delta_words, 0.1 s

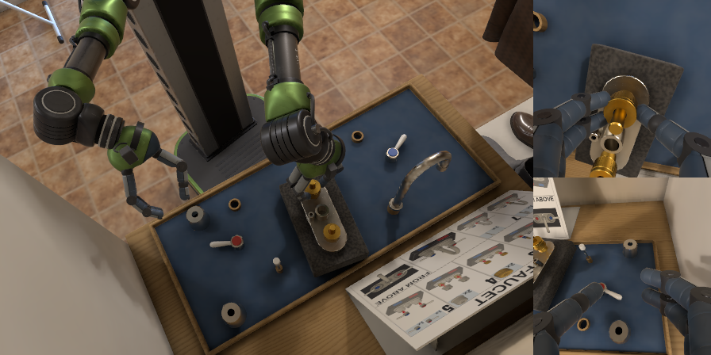R -260 704 296, 43 65 -63, -83 0 -56, 38, tips 0 -28 145, 12 27 146, -12 27 147. L 2 811 360, -14 99 -6, 87 15 46, 24, tips 0 21 145, 12 -20 146, -12 -20 146. Base. Camera 914, -10 90 43, 99 12 0

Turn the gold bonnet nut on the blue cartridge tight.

R right 0 close 1t500500500i500500500m500500500 L near 1 tipnear 1 cw 37 tipright 1 close 15t500489496i500507498m500508498 B500500500
